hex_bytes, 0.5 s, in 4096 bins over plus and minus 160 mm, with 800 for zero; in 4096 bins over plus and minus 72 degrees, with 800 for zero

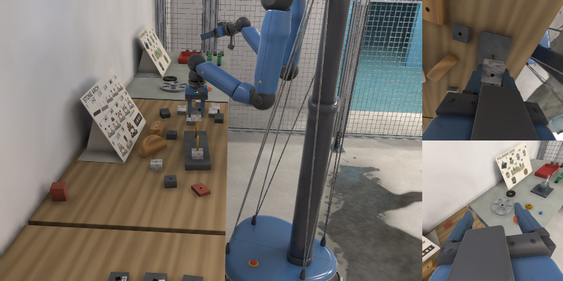R 6 429 2168, -72 37 59, 64 0 77, 94. L -45 660 1646, 0 100 0, 100 0 7, 43. Base. Camera 796, 1 43 90, 100 -3 0

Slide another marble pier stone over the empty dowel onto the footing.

8008008008008008000008017FCB308008008009FA800800800
